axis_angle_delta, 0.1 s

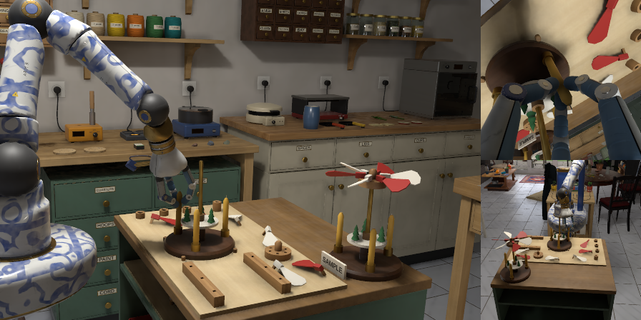R 442 67 117, 32 17 -93, 81 45 36, 9, tips 0 -11 146, 11 6 146, -12 7 145. Base. Camera 0 -1167 519, 43 87 -22, 90 -44 4

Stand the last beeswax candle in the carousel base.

position: 0.0 0.0 -0.6; gripper: 0.0; thumb: 0.0 0.9 -0.5; index: -1.2 -0.7 -0.7; middle: 1.2 -0.6 -0.6
base: 0.0 0.0 0.0
